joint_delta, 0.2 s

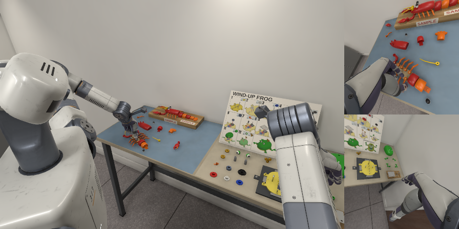R joints 94 32 -68 91 -117 93 -127, 633 -129 289, 0 0 -100, 100 0 0, 96, tips 15 -12 123, 21 106 124, 4 106 125, -13 107 122, -28 104 102. L joints 37 121 -73 128 57 -49 117, 282 562 47, 12 -21 -97, -16 -97 19, 9, tips 15 -30 124, 15 -64 125, 7 -43 74, -10 -40 66, -21 -39 59. Torso joints 601. Base. Camera 228 -386 685, 24 85 -48, 96 -29 -3

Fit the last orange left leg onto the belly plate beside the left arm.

R500499500499500500500500 L481486524403556506425501t500501500i500499500m499500499r500500500l500500500 B500500500
